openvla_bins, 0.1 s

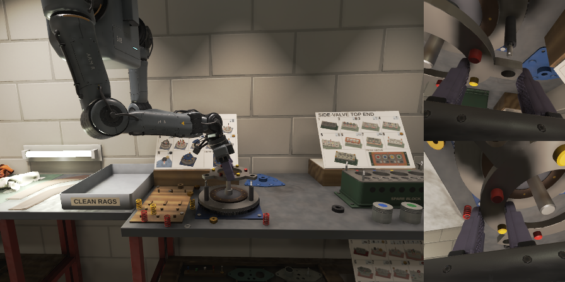R 69 128 866, 35 92 15, 3 -17 98, 32. L 77 99 1008, 53 84 13, 6 -18 98, 66. Base. Camera 419, -2 -98 -18

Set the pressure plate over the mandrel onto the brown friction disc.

127 130 129 128 127 127 58 127 131 128 128 127 128 152 128 128 128
